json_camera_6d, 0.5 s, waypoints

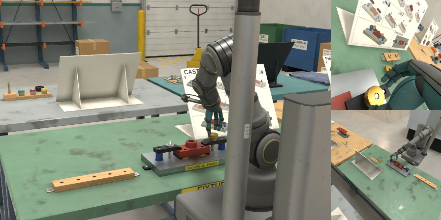R 170 70 1479, -2 96 28, 57 -22 79, 44, tips 12 11 104, 20 68 105, 6 68 105. Base. Camera 578, 2 -96 -28
{"arm": {"position": [0.170, 0.070, 1.479], "rotation": [-0.821, -0.178, 0.542, 0.570, -0.218, 0.792], "gripper": 0.044, "thumb": [0.012, 0.011, 0.104], "index": [0.020, 0.068, 0.105], "middle": [0.006, 0.068, 0.105]}, "base": [0.000, 0.000, 0.000]}

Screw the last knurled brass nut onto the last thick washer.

{"arm": {"position": [0.169, 0.069, 1.477], "rotation": [-0.961, 0.061, -0.271, -0.277, -0.272, 0.922], "gripper": 0.044, "thumb": [0.012, 0.011, 0.104], "index": [0.020, 0.068, 0.105], "middle": [0.006, 0.068, 0.105]}, "base": [0.000, 0.000, 0.000]}
